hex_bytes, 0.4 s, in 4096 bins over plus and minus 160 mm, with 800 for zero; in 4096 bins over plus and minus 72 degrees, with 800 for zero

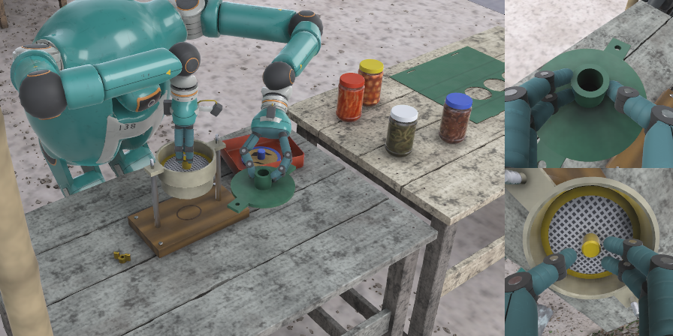R -145 905 1323, -3 100 -1, 2 -1 -100, 26, tips 0 -21 146, 12 23 147, -12 21 148. L 34 903 1239, -14 59 -80, -98 -1 17, 31, tips 0 25 145, 12 -23 147, -12 -22 147. Base. Camera 1110, 1 58 81, 100 -1 0

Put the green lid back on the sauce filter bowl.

6D492455A801803840ADF8007FD7F48007E18018007F57F4A3099C5D27887FF858DF2800800800800800800800800800800800800
